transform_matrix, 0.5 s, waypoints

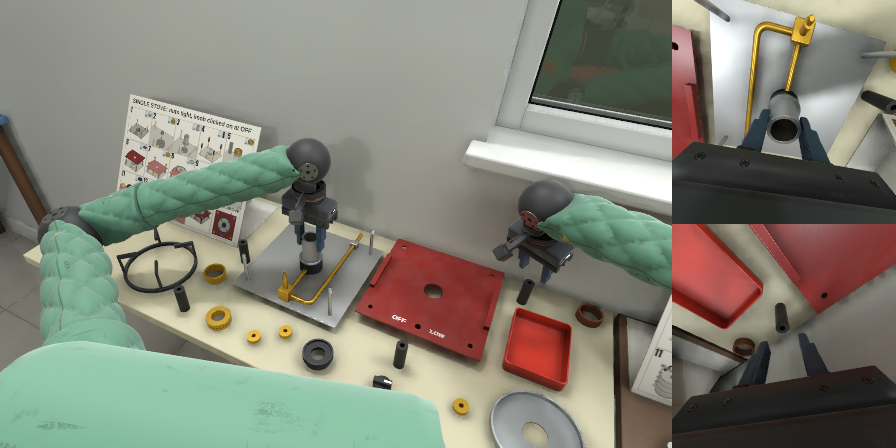R 823 17 104, 33 -8 -94, 25 97 1, 40. L 589 432 95, 0 0 -100, -21 98 0, 40. Base. Camera 68 -67 731, 60 49 -63, 64 -76 2
right matrix: -0.909 0.249 0.334 0.823 0.235 0.969 -0.080 0.017 -0.343 0.006 -0.939 0.104; gripper: 0.040
left matrix: -0.977 -0.214 0.002 0.589 -0.214 0.977 -0.001 0.432 -0.002 -0.002 -1.000 0.095; gripper: 0.040
base: 0.000 0.000 0.000

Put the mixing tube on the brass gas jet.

right matrix: -0.909 0.248 0.334 0.823 0.235 0.969 -0.080 0.017 -0.343 0.006 -0.939 0.104
left matrix: -0.977 -0.214 0.001 0.589 -0.214 0.977 -0.001 0.432 -0.001 -0.001 -1.000 0.082; gripper: 0.036
